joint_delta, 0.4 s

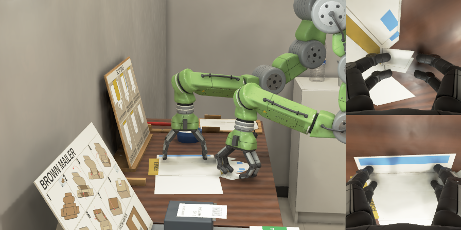R joints -24 7 41 51 41 -121 -120, 516 -5 16, 0 0 -100, -99 -10 0, 120, tips 18 -68 147, 18 68 147, -18 68 146, -18 -68 147. L joints -14 -26 16 118 128 127 116, 341 165 3, 13 9 -99, -85 52 -7, 44, tips 18 30 131, 18 -30 130, -18 -30 130, -18 29 130. Torso joints 728. Base. Camera 359 1881 617, 10 -97 -24, -99 -10 0

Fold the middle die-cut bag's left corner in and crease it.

R500501496498497504499501t499500500i500499501m500499501r500499499 L502503497497505494501501t500500500i500500500m500500500r500500500 B500500500
